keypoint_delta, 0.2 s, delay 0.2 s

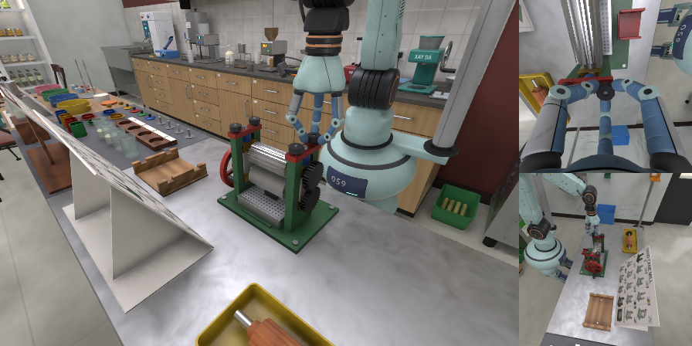R 108 196 465, 0 100 1, 97 0 23, 23, tips 0 -19 147, 17 9 147, -17 10 147. Base. Camera 424, -1 52 85, 100 1 0

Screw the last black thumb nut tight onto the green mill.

R500500500520500526481500474t500510496i488494494m512493494 B500500500
